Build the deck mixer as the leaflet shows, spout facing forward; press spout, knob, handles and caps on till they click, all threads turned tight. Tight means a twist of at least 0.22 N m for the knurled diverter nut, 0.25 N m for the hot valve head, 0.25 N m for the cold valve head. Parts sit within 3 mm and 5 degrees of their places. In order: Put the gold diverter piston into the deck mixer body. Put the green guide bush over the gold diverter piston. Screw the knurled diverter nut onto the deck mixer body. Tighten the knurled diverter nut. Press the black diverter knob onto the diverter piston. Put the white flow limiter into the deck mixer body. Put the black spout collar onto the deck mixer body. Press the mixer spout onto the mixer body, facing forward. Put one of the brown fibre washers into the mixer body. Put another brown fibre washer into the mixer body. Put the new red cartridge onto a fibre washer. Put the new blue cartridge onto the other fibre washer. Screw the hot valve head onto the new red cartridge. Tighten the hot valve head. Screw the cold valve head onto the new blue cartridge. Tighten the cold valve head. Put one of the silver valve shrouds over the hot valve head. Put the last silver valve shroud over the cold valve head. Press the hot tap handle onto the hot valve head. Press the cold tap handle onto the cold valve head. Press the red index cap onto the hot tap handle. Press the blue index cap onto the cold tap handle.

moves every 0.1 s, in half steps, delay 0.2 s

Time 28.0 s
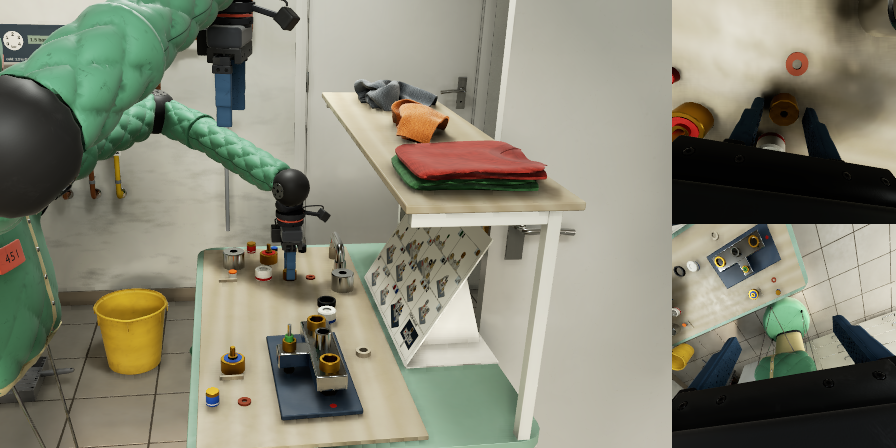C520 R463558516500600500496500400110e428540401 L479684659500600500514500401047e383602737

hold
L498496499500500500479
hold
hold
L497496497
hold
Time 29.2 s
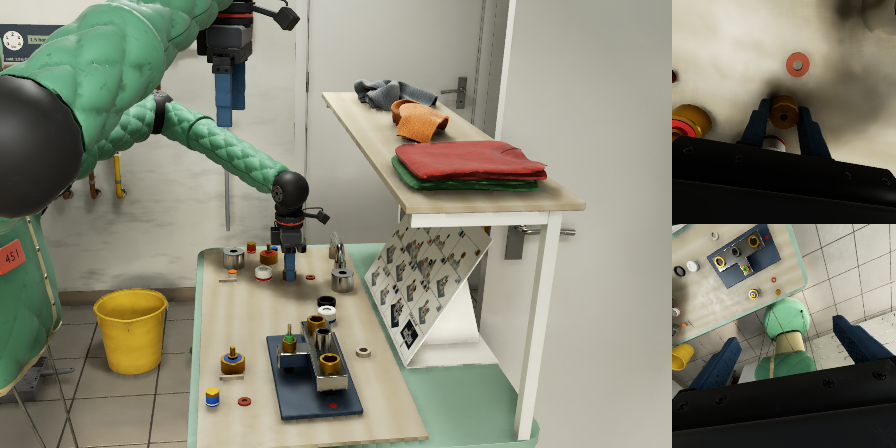C520 R463558516500600500496500400110e428540401 L479685659500600500514500401033e383602737

L498480499
L498466493500498500500
L500464456500492500500
L502470415500484500500e573466478
L505470385500474500500e599456467
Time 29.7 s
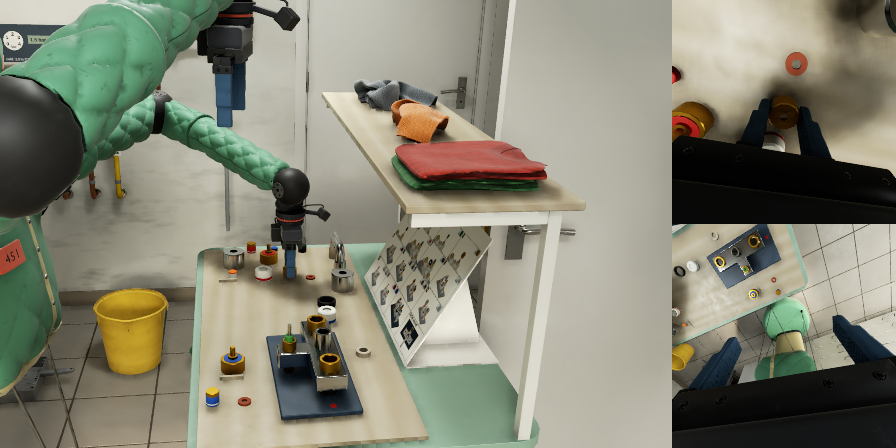C520 R463558516500600500496500400110e428540401 L479682659500600500514500401033e383602737

L506466374500466500500e608456459
L504466374500464500500e610458451
L502462371500464500500e612458445
L502460373498464499500e610458436
L504460374498464499500e611458428
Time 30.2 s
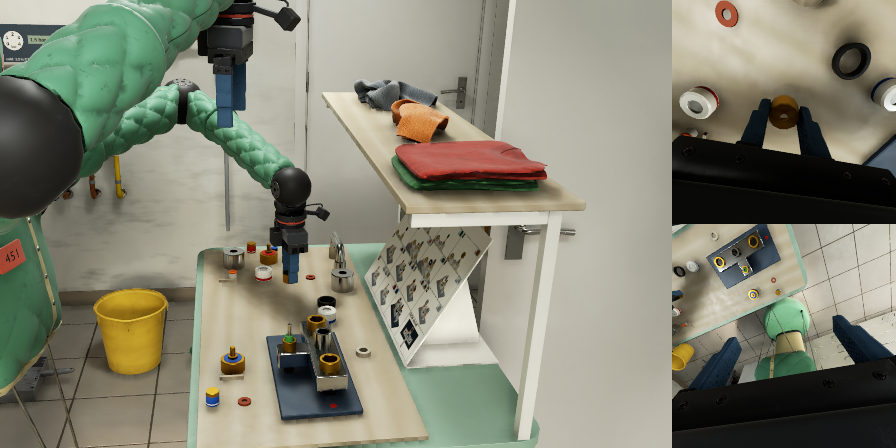C520 R464558516500600500496500400110e428540401 L480675631500600500537500407033e405592729

L505460370500464500500e613456421
L504460372500464500500e609460411
L505460370498462499500e602460407
L504462372498464499500e595460405
L504464374500464500500e592464398
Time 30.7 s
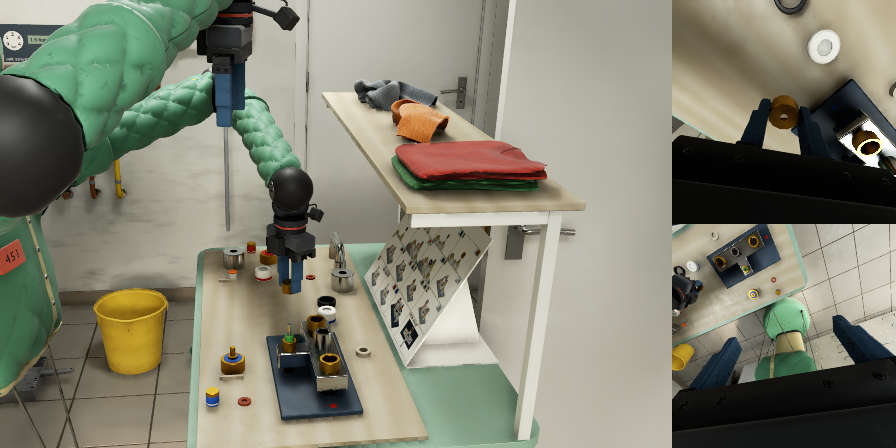C520 R463558516500600500496500400110e428540401 L482665598500600501565501424033e432580710

L502462371500464500500e588464390
L504466372498464499500e581468388
L503470376498466499500e572474390
L502482401500474500500e559486407
L502494428501482498500e544498429
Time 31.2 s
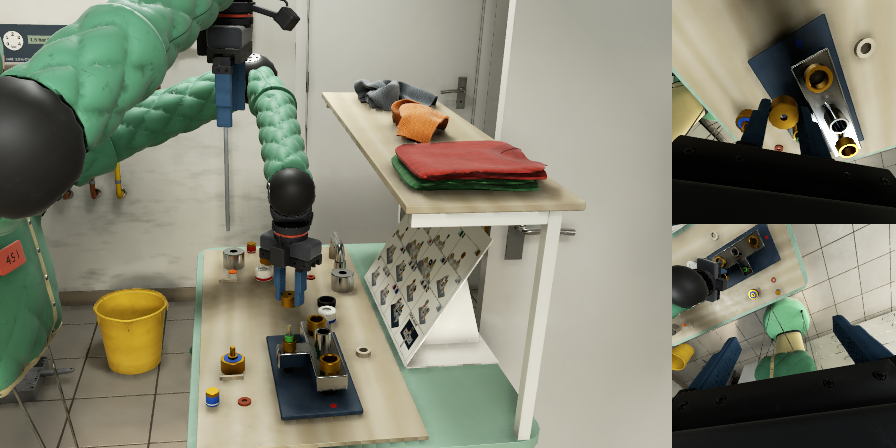C520 R463558516500600500496500400110e428540401 L483657565500600500586500450033e454569683

L500498465e523504463
L498498491498498499500e510508488
Le504510501
hold
L498498501
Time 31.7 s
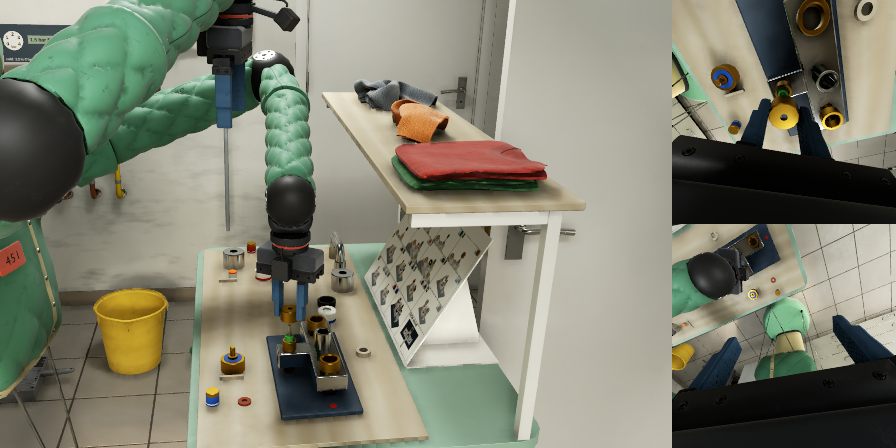C520 R463558515500600500496500400110e428539401 L484655548500600500593500462033e463566668

hold
hold
L499500502
hold
hold
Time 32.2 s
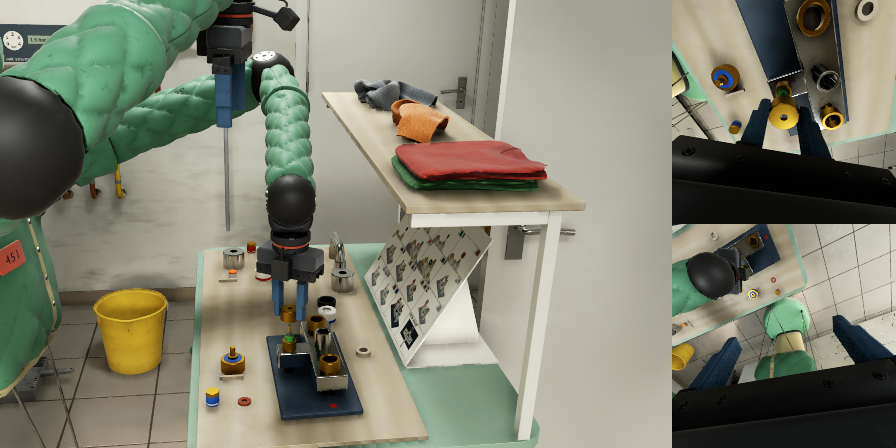C520 R463558516500600500496500400110e428539401 L484655549500600500593500462033e463566669

L498496501
hold
L498500501
L495508503
L495512503
L497512503
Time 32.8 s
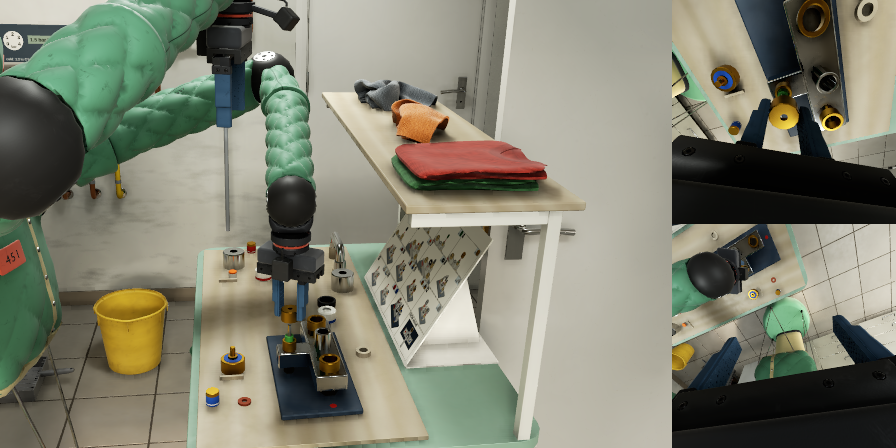C520 R463558516500600500496500400110e428539401 L484655549500600500593500462033e463566669

L498512501
L498516501
L498520499
L498522501e509514492
L498522501
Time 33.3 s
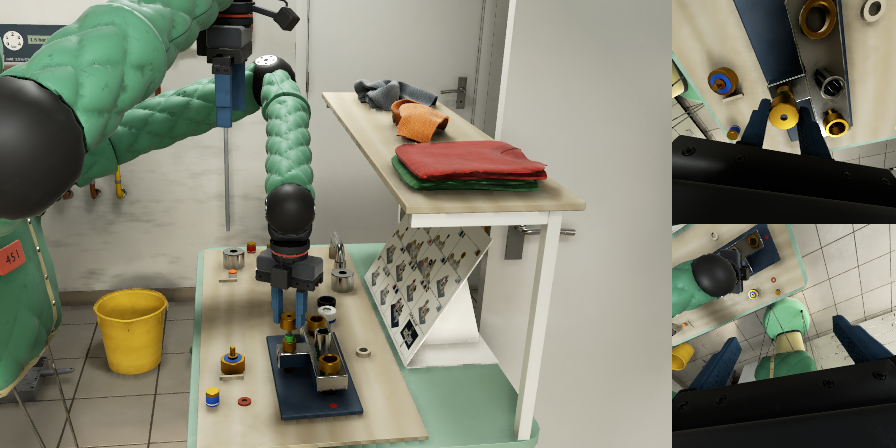C520 R463558516500600500496500400110e428539401 L483660549500600500593500462033e464569669

L498520501
L498516499
L498508499
L498502501500524500500
L498498501500568500500e505514497
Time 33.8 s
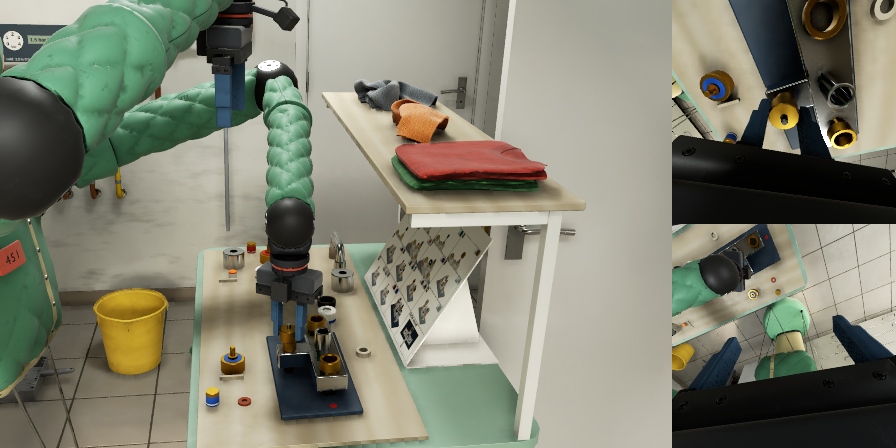C520 R463558516500600500496500400110e428539401 L483666549500600500593500462033e465571668

L496498501500602500500
L496498501500612500500e506522502
L496498501500616500500
L495498503500616500500e505524504
L495498503500616500500e504518499
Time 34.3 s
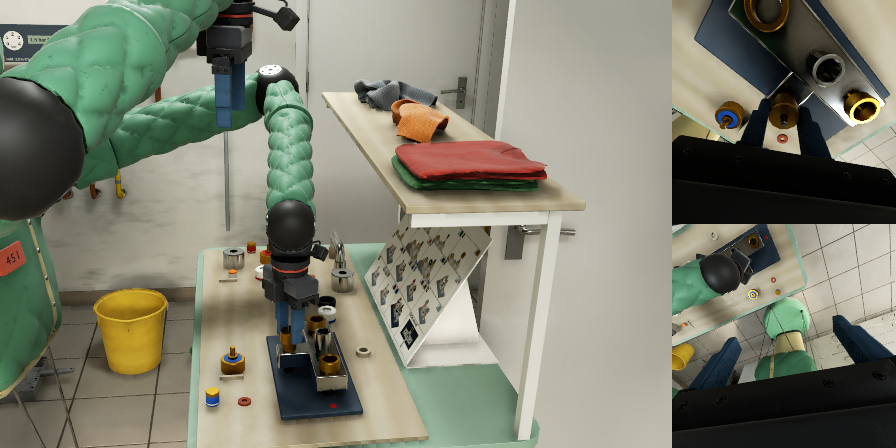C520 R463558516500600500496500400110e428540401 L483666549500600500554500416033e465574668

L495498503500616500500
L495498503500616500500e504520499
L495498503500614500500
L495498503500614500500e504518499
L495498503500616500500
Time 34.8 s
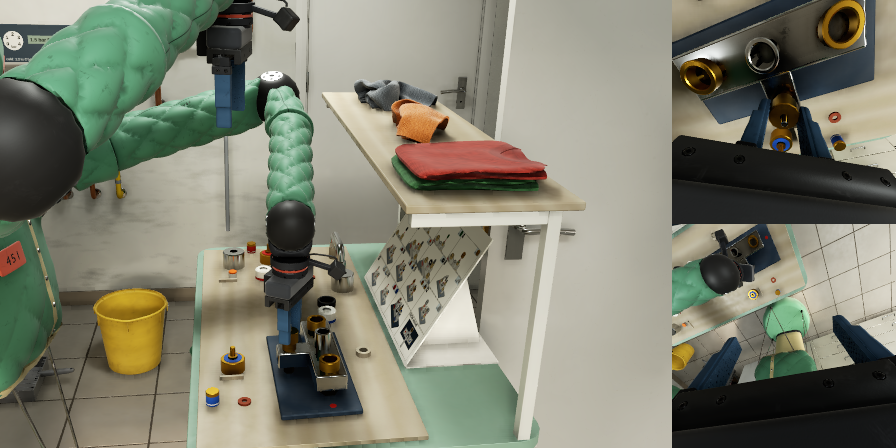C520 R463558515500600500496500400110e428540401 L483666549500600500454500411033e466577669

L495498503500614500500e504516499
L495498503500616500500
L497498503500614500500e504518499
L497498503500616500500
L497498503500616500500e504520501
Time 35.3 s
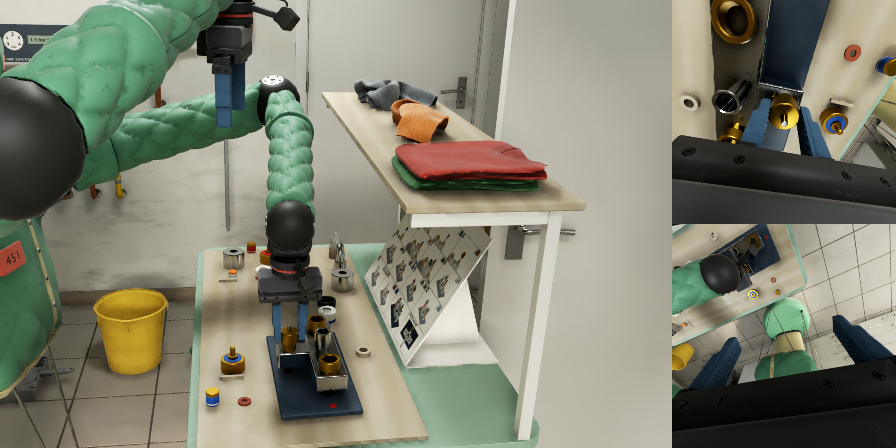C520 R463558516500600500496500400110e428539401 L483666549500600500400500495033e466580670

L497498503500614500500
L497498503500614500500e502512499
L497498503500616500500
L497498503500614500500e502512499
L497498503500612500500
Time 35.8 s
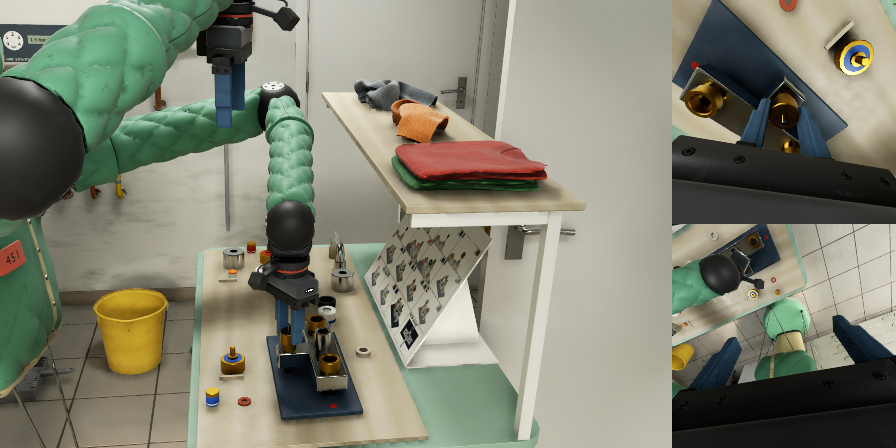C520 R463558516500600500496500400110e428540401 L483667549500600500445500584033e466583671

L497498503500614500500e504518499
L497498503500614500500
L497498503500614500500e503510497
L497498503500614500500
L497500503501588498510
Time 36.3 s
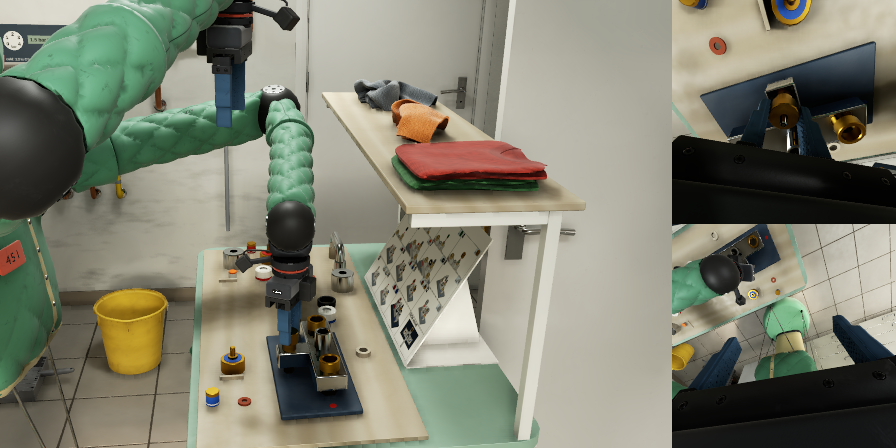C520 R463558516500600500496500400110e428540401 L483667549500600500554500584033e466586672

hold
L498498501500482500500e504502495
L498496499500428500500
L498496499500396500500e504498495
L498498501500386500500
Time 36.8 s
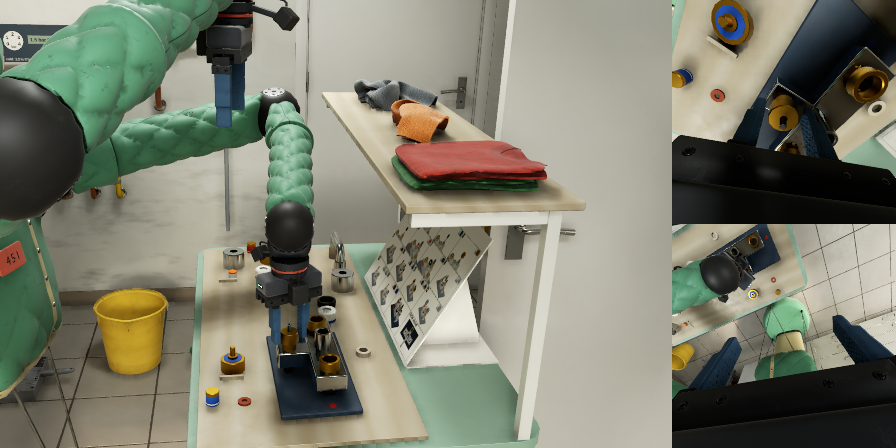C520 R463558516500600500496500400110e428540401 L483667549500600500584500554043e466586672

L498498501500384500500e502494492
L498498501500386500500
L498496499500384500500e504498495
L498496499500384500500
L498498501500388500500e502494492
